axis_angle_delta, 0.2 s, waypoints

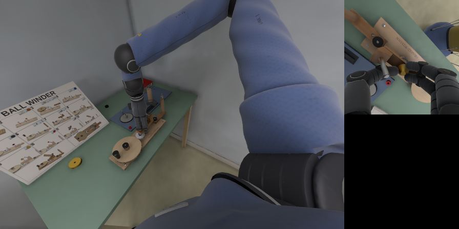R 576 -90 82, -1 1 -100, -95 31 1, 14, tips 0 -18 157, 15 18 160, -15 17 160. Base. Camera 129 -42 577, 63 -32 -70, -45 -89 0

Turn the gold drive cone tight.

position: 0.0 0.0 0.0; rotation: 0.02 0.02 1.00 3.8; gripper: 1.7; thumb: 0.0 -0.3 0.0; index: 0.0 0.2 0.0; middle: 0.0 0.3 0.0
base: 0.0 0.0 0.0
